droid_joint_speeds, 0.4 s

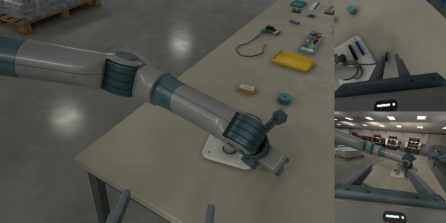R joints 24 30 -8 117 -81 63 -37, 573 -98 1035, 26 96 -7, 96 -26 -2, 128. L joints 73 11 -78 57 34 -82 -97, 875 169 826, 50 35 -79, 58 -82 0, 36. Torso joints 661. Camera 556 -410 1465, 5 80 -60, 100 -6 0

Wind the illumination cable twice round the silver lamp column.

[0.00, 0.00, 0.00, 0.00, 0.00, 0.00, 0.00, 0.00, 0.20, 0.02, 0.09, 0.41, 0.11, -0.47, 0.08, 0.62, 0.000]
